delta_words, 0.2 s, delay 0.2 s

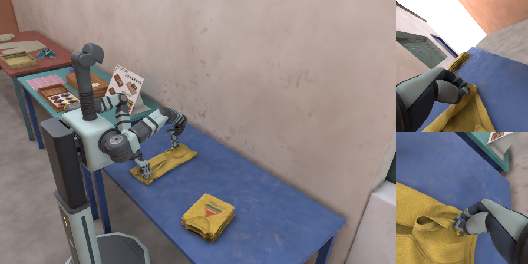R -129 1096 1681, 2 94 -33, -38 32 87, 0, tips 13 35 105, 19 43 106, 3 40 106, -11 39 102. L -271 1120 1398, 24 89 -38, -67 44 60, 0, tips 17 -40 101, 19 -51 106, 7 -44 105, -10 -40 102. Base. Camera 1151, 1 51 86, 100 -2 0

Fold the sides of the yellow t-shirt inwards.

R right 17 up 19 near 17 tipaway 3 ccw 3 tipleft 1t506540473i495473484m501487492r500500500 L left 1 up 11 near 1t502471480i497528486m498510494r500499500
